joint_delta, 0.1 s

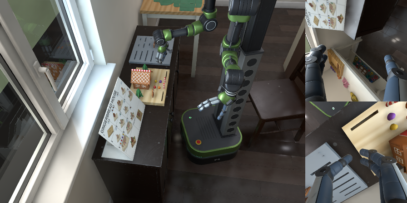R joints -3 -9 97 -22 -109 -44, 385 -229 904, 16 10 -98, 70 70 18, 16, tips 0 -17 145, 12 16 146, -12 16 146. L joints 71 -24 137 0 -105 -71, 250 449 1091, 68 10 -73, -74 8 -67, 126, tips 0 75 145, 12 -74 147, -12 -74 147. Torso joints 819. Base. Camera 632 1220 2161, -7 -65 -76, -98 17 -5

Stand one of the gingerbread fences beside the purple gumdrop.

R641496502500501517501t500500500i500500500m500500500 L499500500500500501500t500500500 B500500500
